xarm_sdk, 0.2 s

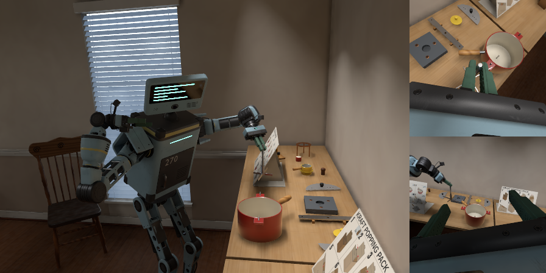R 255 -320 525, 81 58 -7, 57 -74 35, 110. L 562 152 327, 66 -32 -68, -43 -90 0, 9. Base. Camera 1367 -1214 838, -63 73 -27, 76 64 -5
right.set_servo_cartesian([254.7, -320.4, 524.8, 101.5, -69.1, 115.0])
right.set_gripper_position(850)
left.set_servo_cartesian([561.5, 151.9, 326.7, -179.9, -47.3, -25.8])
left.set_gripper_position(73)
base.move(0.0, 0.0, 0.0)

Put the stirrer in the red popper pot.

right.set_servo_cartesian([254.6, -320.4, 524.8, 101.5, -69.1, 115.2])
left.set_servo_cartesian([585.2, 104.8, 329.3, -179.6, -47.6, -22.5])
left.set_gripper_position(4)
base.move(0.1, 0.3, 0.0)
